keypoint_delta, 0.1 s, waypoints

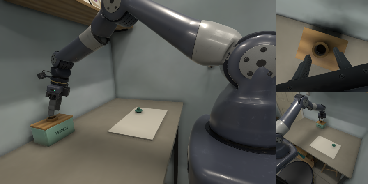R -385 195 562, -31 95 -6, -19 0 98, 56. Base. Camera 321, -1 23 97, 100 5 0

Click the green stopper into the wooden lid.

R559494528485499522506499500 B500500500
